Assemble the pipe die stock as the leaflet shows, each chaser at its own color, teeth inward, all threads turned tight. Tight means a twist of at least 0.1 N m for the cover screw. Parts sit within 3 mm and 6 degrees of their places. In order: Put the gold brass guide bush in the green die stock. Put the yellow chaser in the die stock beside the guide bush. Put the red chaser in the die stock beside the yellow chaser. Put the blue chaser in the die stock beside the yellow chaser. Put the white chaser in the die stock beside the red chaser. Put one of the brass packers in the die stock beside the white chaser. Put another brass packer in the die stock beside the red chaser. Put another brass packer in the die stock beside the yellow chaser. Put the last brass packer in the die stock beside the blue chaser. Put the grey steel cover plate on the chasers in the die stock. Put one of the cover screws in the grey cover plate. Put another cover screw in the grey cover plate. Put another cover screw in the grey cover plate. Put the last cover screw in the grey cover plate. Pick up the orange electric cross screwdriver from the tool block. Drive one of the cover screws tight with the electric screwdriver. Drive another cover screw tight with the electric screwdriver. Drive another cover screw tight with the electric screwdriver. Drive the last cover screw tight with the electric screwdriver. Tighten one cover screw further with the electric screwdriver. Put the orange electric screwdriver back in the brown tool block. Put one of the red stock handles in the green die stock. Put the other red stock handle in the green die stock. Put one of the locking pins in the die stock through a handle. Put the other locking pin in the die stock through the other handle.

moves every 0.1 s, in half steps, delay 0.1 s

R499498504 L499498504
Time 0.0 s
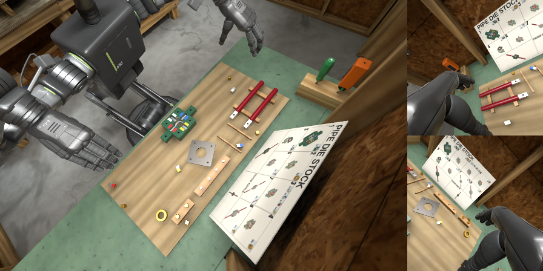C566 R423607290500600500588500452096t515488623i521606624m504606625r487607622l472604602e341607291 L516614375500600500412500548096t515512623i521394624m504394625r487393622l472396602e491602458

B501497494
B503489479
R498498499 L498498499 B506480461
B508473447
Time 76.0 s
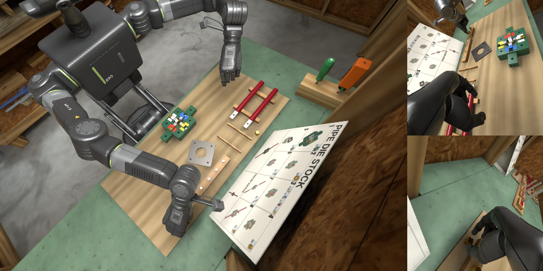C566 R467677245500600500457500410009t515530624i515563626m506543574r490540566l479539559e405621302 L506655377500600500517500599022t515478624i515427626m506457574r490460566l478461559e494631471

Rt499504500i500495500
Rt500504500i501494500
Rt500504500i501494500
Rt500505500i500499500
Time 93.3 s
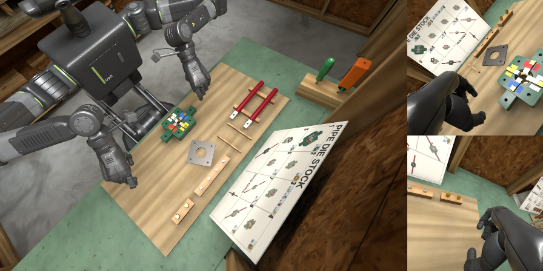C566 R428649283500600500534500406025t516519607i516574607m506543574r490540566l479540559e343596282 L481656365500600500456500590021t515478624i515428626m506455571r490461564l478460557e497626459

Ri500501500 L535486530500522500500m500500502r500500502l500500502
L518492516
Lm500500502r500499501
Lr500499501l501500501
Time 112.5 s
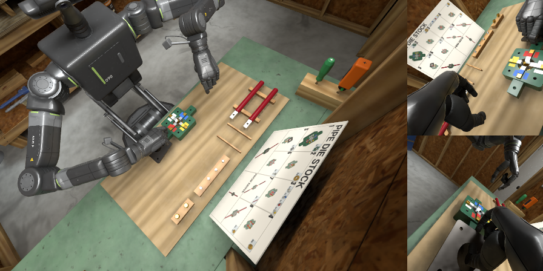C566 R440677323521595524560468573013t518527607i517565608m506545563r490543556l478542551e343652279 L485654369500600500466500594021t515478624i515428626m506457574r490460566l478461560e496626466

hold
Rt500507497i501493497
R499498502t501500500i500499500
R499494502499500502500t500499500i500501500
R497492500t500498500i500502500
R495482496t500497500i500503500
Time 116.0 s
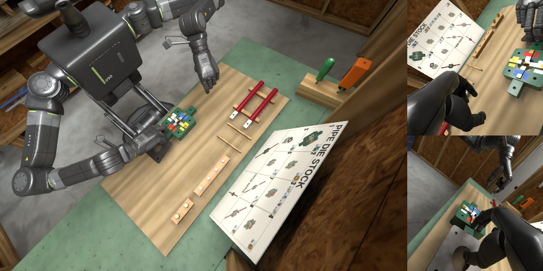C566 R438671322521595525561468572046t515516625i523578626m506576625r490540566l478539559e342650278 L485654369500600500466500594021t515478624i515428626m506457574r490460566l478461560e496626466

R502520504t500502500i500498500m500499500r500500501l501500500
R499518502t500506499i500496499m500497499r500500499
Rt500499500i501500500m500501500r500500501
R499500502i500501500
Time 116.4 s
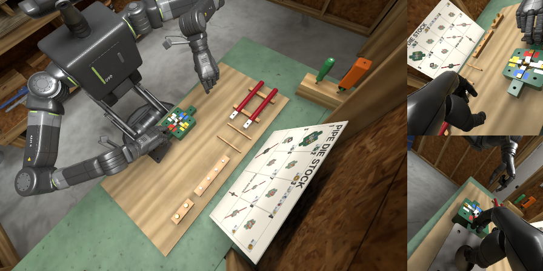C566 R439674322521595525561468572038t515521624i523574625m506574625r490540566l479539559e342652279 L485654369500600500466500594021t515478624i515428626m506457574r490460566l478461560e496626466

Rm500502501
hold
Rt500503500i500497500m500498500
Rt500508500i500492500m500491500
Rt500511500i500489500m500488500
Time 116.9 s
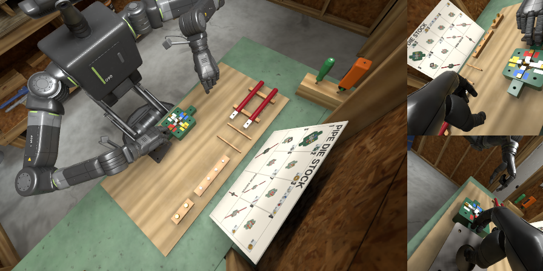C566 R439674322521595525561468572036t515522624i523572625m506573625r490540566l479539559e342652279 L485654369500600500466500594021t515478624i515428626m506457574r490460566l478461560e496626466

Rt500510500i500489500m500488500
Rt500502499i500499499m500499499r500500499
Rt502518494i499494497m500493496r500500498l500500498
Rt504533486i498486494m499486492r500500497
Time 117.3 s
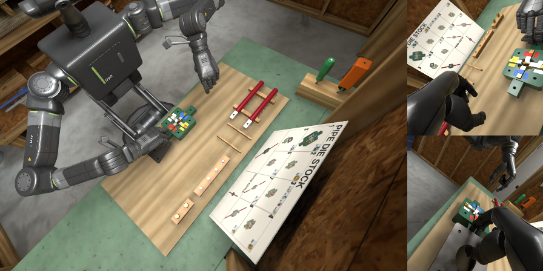C566 R439675322521595525561468572024t515527624i524566625m506566625r490540566l479539559e342652279 L485654369500600500466500594021t515478624i515428626m506457574r490460566l478461560e496626466

Rt505538483i498483494m499483492r500500497l500500497
Ri498481494m499481492r500500497
Rr500500497l501500498
Rt504537483r500500497l501501498
Rr500500497l500501498
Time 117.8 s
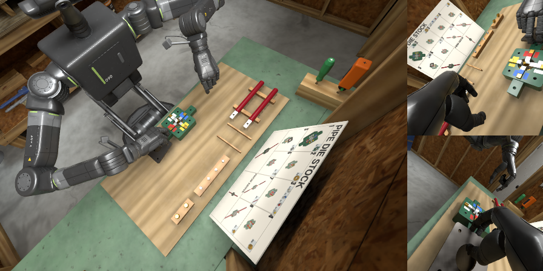C566 R439675322521595525561468572022t515529624i524565625m506565625r490540560l479540554e342652279 L485654369500600500466500594021t515478624i515428626m506457574r490460566l478461560e496626466

hold
Rr500501497l500500498
R496490499508500494500
R493482496520500483500l500501498
R491474495529500475500
R491474495532500472500r499501499l500501499e463526513
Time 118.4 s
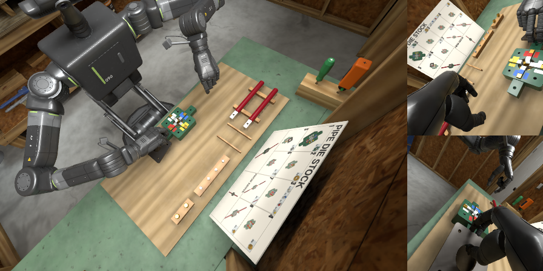C566 R439673322527591532559458569022t515528624i524565625m506565625r490541557l479541552e338654280 L486654369500600500466500594021t515478624i515428626m506457574r490460566l478461560e496626466

R494474498531500473500
R498476499529500475500
R506470508525500480500t505538482r500502499l500500499
R514462520519500484500
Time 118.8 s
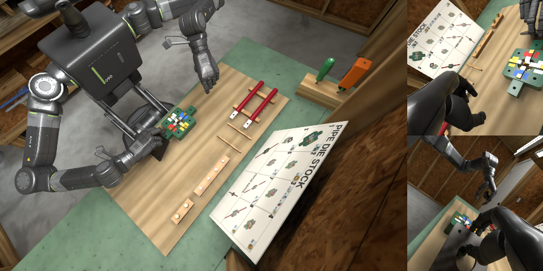C566 R438668322541577549550436559022t515528624i524565625m506565625r490542557l478542552e333660283 L485654369500600500466500594021t515478624i515428626m506457574r490460566l478461560e496626466

R524450534511500491500
R533442544
R541444553e556486490
R549450560e564484489
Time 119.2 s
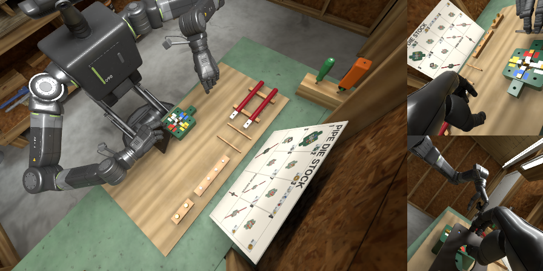C566 R444659329545571554546429554022t515528624i524565625m505565625r490543556l478542551e341660282 L485654369500600500466500594021t515478624i515428626m506457574r490460566l478461560e496626466

R549466560e563488494
R546480557e561494499
R538494548e548498502
R529502537e536502504
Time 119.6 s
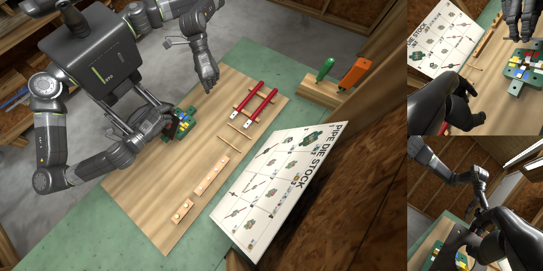C566 R453653340545571554546429554022t515528624i524565625m505565625r490543556l478542551e352659282 L486654369500600500466500594021t515478624i515428626m506457574r490460566l478461560e496626466

R517510523497500500500e523500501
R510512513496500502500
R505516510489500509500 L497498500
R507514511483500514500
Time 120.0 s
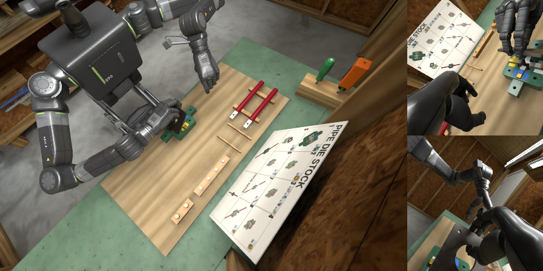C566 R457656344544572553547431555022t515528624i524565625m505565625r490543556l478542551e356658282 L486654369500600500466500594021t515478624i515428626m506457574r490460566l478461560e496626466

R508514515475500520500
R511516518469500524500
R511518518468500525500
R511520515467500527500e555432497
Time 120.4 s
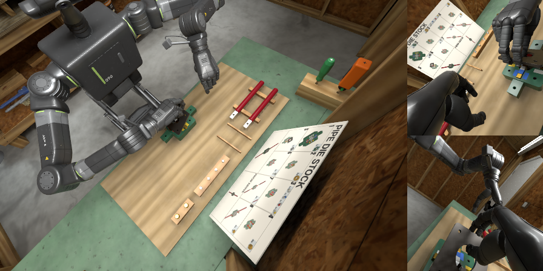C566 R459660347533585540555448566022t515528624i524565625m506565625r490543556l478542551e364648280 L485654369500600500466500594021t515478624i515428626m506457574r490460566l478461560e496626466

R510520513469500527500
R508520512468502525500
R505520510472502524500
R503518505475500520500
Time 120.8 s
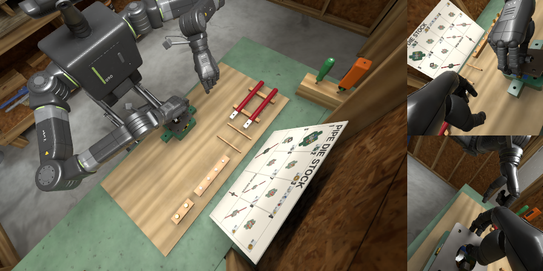C566 R461666349517596521562473574022t515528624i524565625m506565625r490543556l478542551e374637281 L486654369500600500466500594021t515478624i515428626m506457574r490460566l478461560e496626466

R500512503483500514500
hold
R497496500496500502500
hold
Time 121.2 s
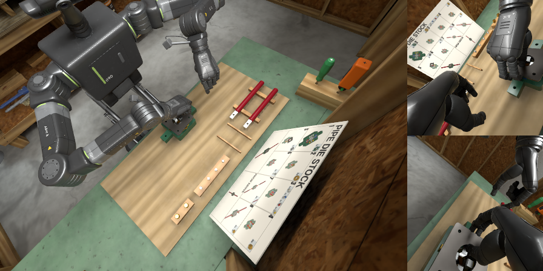C566 R461668349509599511564486576022t515528624i524565625m506565625r490543556l478542551e378634282 L486654369500600500466500594021t515478624i515428626m506457574r490460566l478461560e496626466

hold
hold
R499502502496500505500
R499506502492500509500
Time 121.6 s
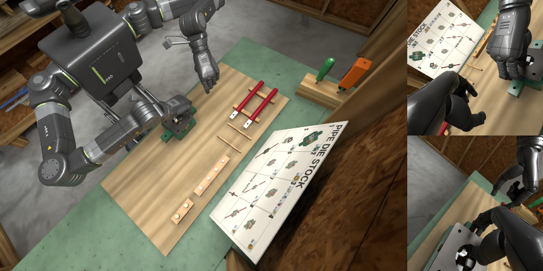C566 R461668349508599510564487576022t515528624i524565625m506565625r490543556l478542551e379634283 L486654369500600500466500594021t515478624i515428626m506457574r490460566l478461560e496626466

R500504503492500509500
hold
R497496500
hold
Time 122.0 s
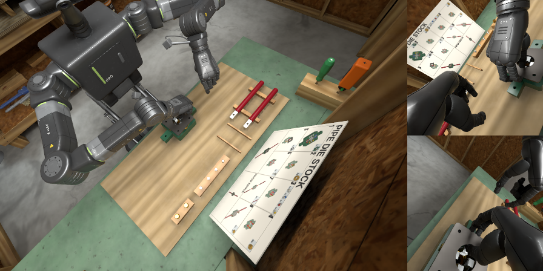C566 R461669349504600506564493576022t515528624i524565625m506565625r490543556l478542551e381633284 L486654369500600500466500594021t515478624i515428626m506457574r490460566l478461560e496626466

hold
hold
hold
hold
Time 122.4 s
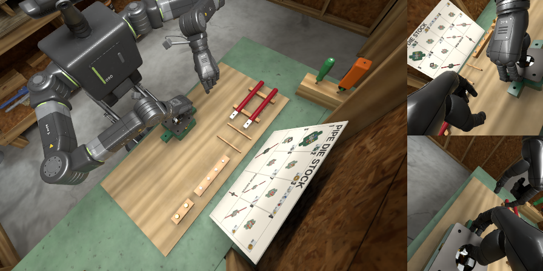C566 R461669349504600507564493576022t515528624i524565625m506565625r490543556l478542551e381633283 L486654369500600500466500594021t515478624i515428626m506457574r490460566l478461560e496626466

R496494499
hold
hold
hold
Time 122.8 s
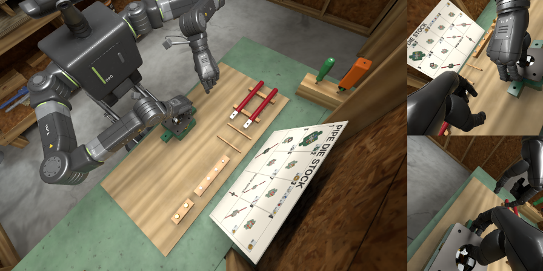C566 R461669349504600507564492576022t515528624i524565625m506565625r490543556l478542551e381632283 L486654369500600500466500594021t515478624i515428626m506457574r490460566l478461560e496626466

Rt504530488i497486495m500487494 L501482498500504500500t500499500i500501500
R497494500t501511497i499495498m500495498 L510470495500512500500
R497492500t500499500i500501500m500501500 L532476488500532500500
R497488500t500499500i501501500 L552496482500550500500
R500482500t500499500i501502500m500502500 L563510478500556500500
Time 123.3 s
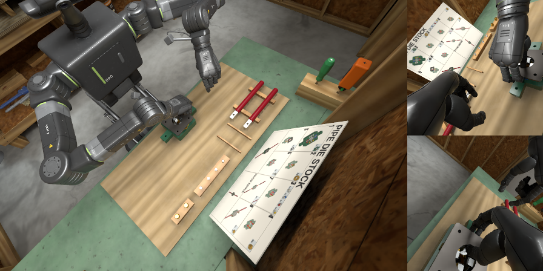C566 R461669349504600507564492576025t515526624i524566625m506567625r490543556l478542551e381632283 L489651368500600500479500598020t515477624i515429626m506457574r490460566l478461560e496626465

R500472500t500498500i500502500m500502500 L561514478498554499500
R497462500t500492500i500509500m500508500r500499502l500499501 L546512484498544499500
R496454499t500492500r500498506l501498505e500474500 L532510488498532499500
R496466499m500506500r500498504 L515502495498518499500
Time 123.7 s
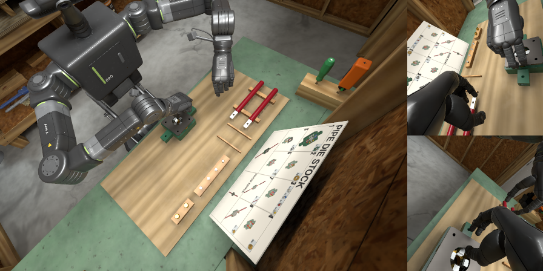C566 R461663349504600506564493576035t515522624i524572625m506571625r490542557l478541551e381629284 L501654364499600500511500599020t515477624i515429626m506457574r490460566l478461560e497630460

R497482500r500498506l501498504 L504498498
Rr500499505l500499504
Rl500500504 L497498500501500498500
hold
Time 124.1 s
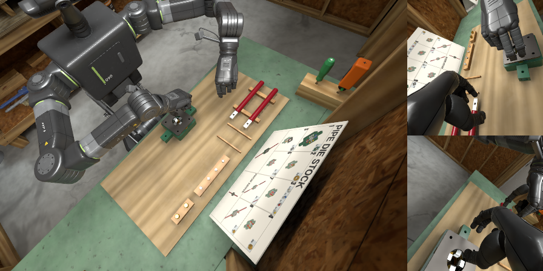C566 R461660349504600506564493576042t515518624i524576625m506575625r490540564l478538557e382627284 L502654363500600499517501599020t515477624i515429626m506457574r490460566l478461560e497630459

Rr500500501
R503498490500508500500t500505500i499495500m501495500r500500501
R516498475500522500500t500511500i499490500m501489500
R535498453498542499500t500511500i500490500m500488500
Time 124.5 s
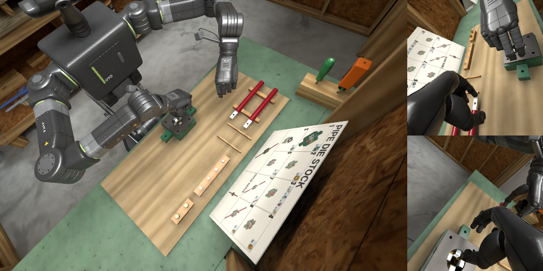C566 R462660348504600506567493574038t515520624i524573625m506573625r490540566l478539559e381627283 L502654363500600500517500599020t515477624i515429626m506457574r490460566l478461560e497630459

R547500435498558499500t500509500i500491500m500495500
R560500420497572500500t500502500i500497500m500496500e500472500
R571498408499582502500t500502500i500497500e510468506
R576498402499588502500t501502499i500499500m500497499e527468515
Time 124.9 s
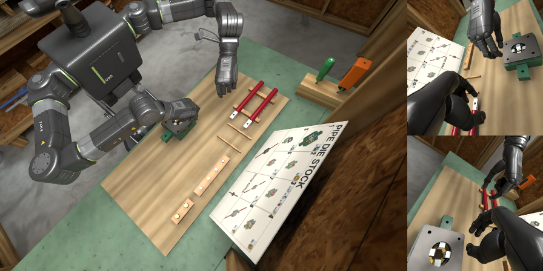C566 R472661335505600504590494543019t515530624i524563625m507564625r490540566l478539559e381622283 L502654363500600500517500599020t515477624i515429626m506457574r490460566l478461560e498630459

R578498399499590502500t502516495i499493498m499492497r500500498l501500498e534472521
R577500400497590500500t500500501i500501500m500499500r499500500l501500500e551478530
R576498402497588500500t501509498i499496499m500495499r500500499l500500499e561480539
R571502408497584500500t499493503i501502502m500504502r500500501l500500501e565486544
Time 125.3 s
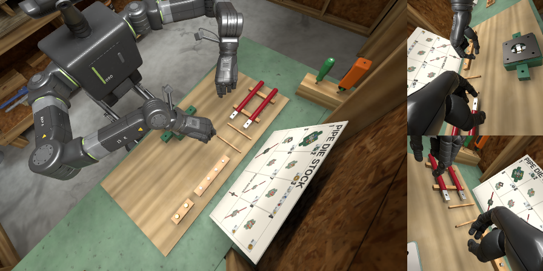C566 R487661315505600500599496485008t516537623i523560624m506559624r490540565l479539559e389618289 L502654363500600500517500599020t515477624i515429626m506457574r490460566l478461560e498630459

R562506418497574500500m500503501
R548514438497560500500
R531520458499544502500i500501500
R517520477500528500500t500499500
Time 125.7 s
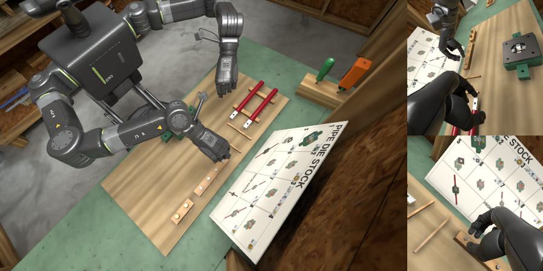C566 R499663301503600498582496443014t515532625i524561626m506562625r490540566l479539559e400617297 L502654363500600500517500599020t515477624i515429626m506457574r490460566l478461560e497630459

hold
R500502497498504499500
hold
hold
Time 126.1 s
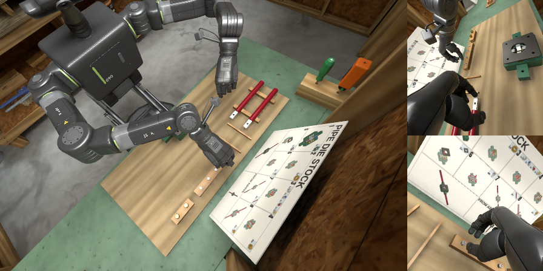C566 R500665299503600498577496436015t515532625i524562626m506562625r490540566l479539559e401618298 L502654363500600500517500599020t515477624i515429626m506457574r490460566l478461560e497630459

R496520502
R496540502
R496554502
R497544500500500500500
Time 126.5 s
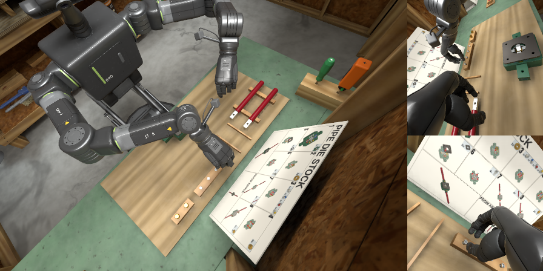C566 R500670299503600498577496436015t515532625i524562626m506562625r490540566l479539559e402622298 L502654363500600500517500599020t515477624i515429626m506457574r490460566l478461560e497630459

R497528500
Re505500504
hold
hold
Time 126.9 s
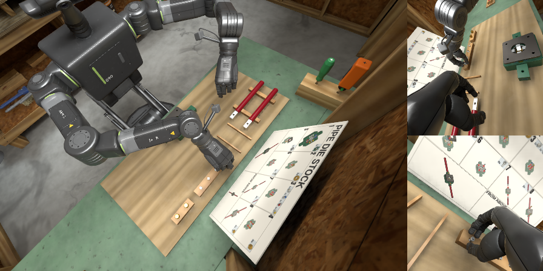C566 R500675299503600498577496436015t515532625i524562625m506562625r490540566l479539559e402623298 L502654363500600500517500599020t515477624i515429626m506457574r490460566l478461560e497630459

hold
R497498500t500506500i500495500m500495500
hold
Rt500506500i500494500m500495500
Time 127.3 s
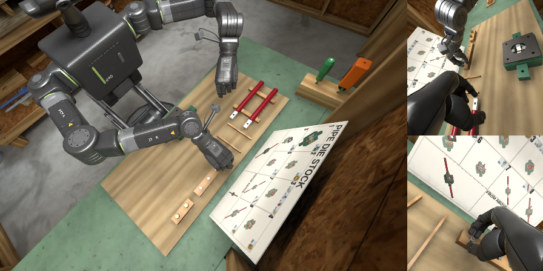C566 R500675299503600498577496436009t515534625i524559626m506558625r490540566l479539559e402623298 L502654363500600500517500599020t515477624i515429626m506457574r490460566l478461560e497630459

Rt500501500i500494500m500495500
Rt500500499i500494500m500495500
Ri500494500m500495500
Rt500508498i499498499m500499499
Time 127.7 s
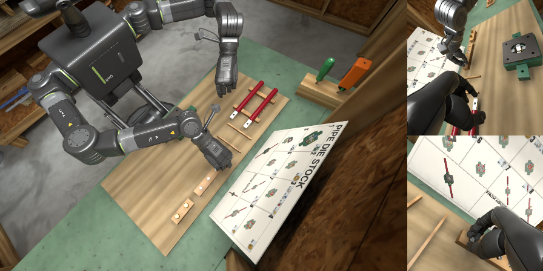C566 R500675299503600497577496436004t515534625i524553626m506554626r490540566l479539559e402623298 L502654363500600500517500599020t515477624i515429626m506457574r490460566l478461560e497630459

Rt501511497i499499498r500500497l500500498
hold
Rt501509498m500498499r500500497l501500497
Rm500497498r500500497
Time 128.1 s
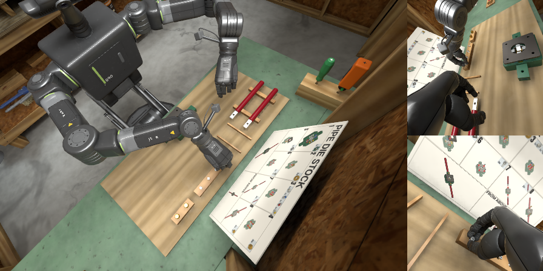C566 R500675299503600498577496436003t515537624i524554625m506555626r490540563l479539557e402623298 L502654363500600500517500599020t515477624i515429626m506457574r490460566l478461560e497630459

Rt501507498l501501498 L498498499
hold
R498496499i499497500r500501498l500501498
R498478499
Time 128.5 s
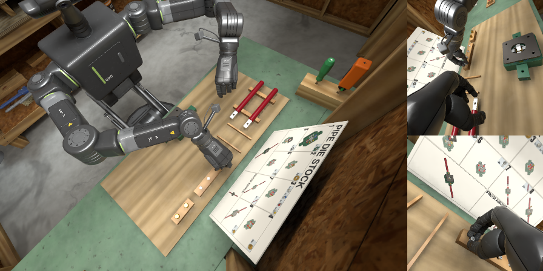C566 R500675299502600498577497436003t515536625i524554625m507554625r490540561l479540555e402623298 L502654363500600500517500599020t515477624i515429626m506457574r490460566l478461560e497630459

R496456502500498500500
R482436521500488500500
R462432544500476500500
R438448573500464500500e452472464
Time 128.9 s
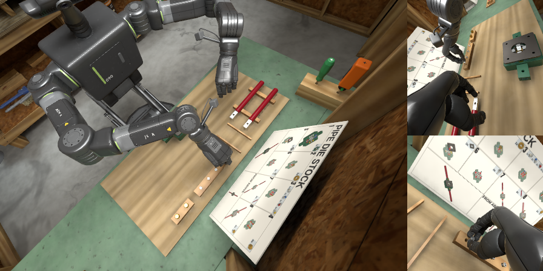C566 R497665303503600498581496442002t515537624i524554626m507555625r490541560l479540554e399618296 L502654363500600500517500599020t515477624i515429626m506457574r490460566l478461560e497630459

R422472591500458500500e446480462
R412490606500454500500e449492464
R412496609502452501500e452496470
R411498608502452501500e458498475
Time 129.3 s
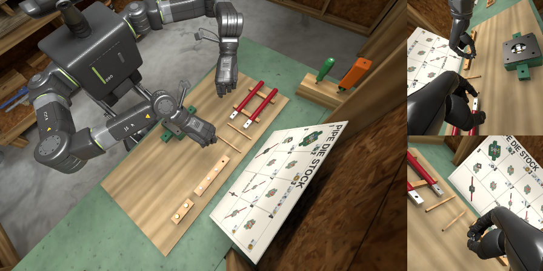C566 R482662321504600498594496467002t515537624i524554626m507555625r490541560l479540554e389615289 L502654363500600500517500599020t515477624i515429626m506457574r490460566l478461560e498630459

R411498608502452501500e464496480
R412500606502454501500
R416500605502456501500
R427500592502460501500
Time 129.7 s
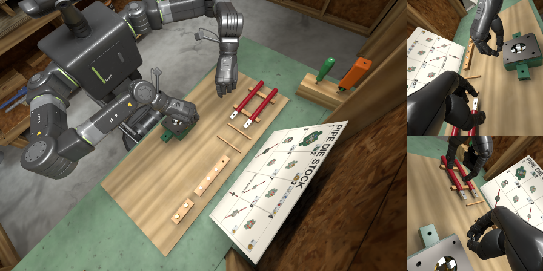C566 R466662342504600499600496497002t515537624i524554626m507555625r490541560l479540554e383615286 L502654363500600500517500599020t515477624i515429626m506457574r490460566l478461560e497630459

R435502579502466501500
R452508556502474501500e498502499
R468512538502482501500
R483508520
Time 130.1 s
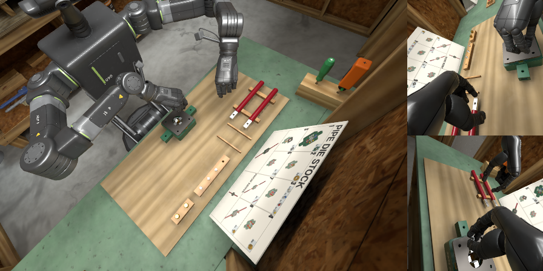C566 R456663354504600500599496516002t515537624i524554626m507555625r490541560l479540554e383615285 L502654363500600500517500599020t515477624i515429626m506457574r490460566l478461560e497630459

hold
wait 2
R496500499
R491502498t500506499i499496498r500501499
R487504497
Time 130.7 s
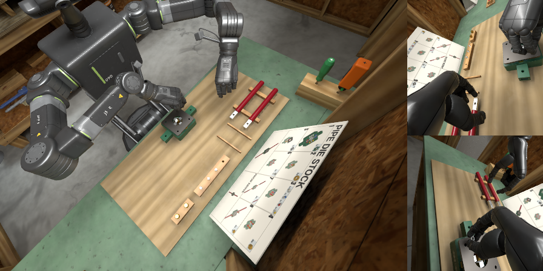C566 R455664355503600500598497517002t515537624i524554626m507555625r490541560l479540554e383616285 L502654363500600500517500599020t515477624i515429626m506457574r490460566l478461560e497630459

R487502497
R490502497
R494502498
R497502500
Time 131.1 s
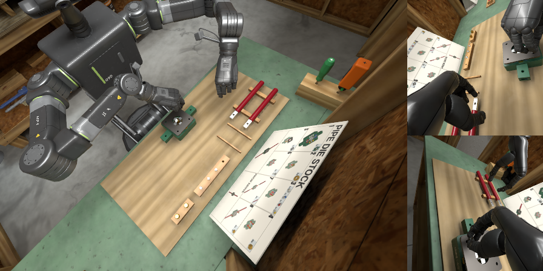C566 R453665354503600500598497517002t515537625i524554625m507555625r490542559l479540554e382616285 L502654363500600500517500599020t515477624i515429626m506457574r490460566l478461560e497630459

R497502500
R497502500
R497502500
R497504500
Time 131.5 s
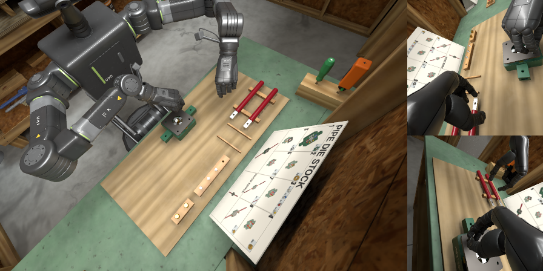C566 R453666354503600500598497517002t515537625i524554625m507555625r490542559l479540554e382617285 L502654363500600500517500599020t515477624i515429626m506457574r490460566l478461560e497630459

R497508500
R497510500
R498510499
R498510499
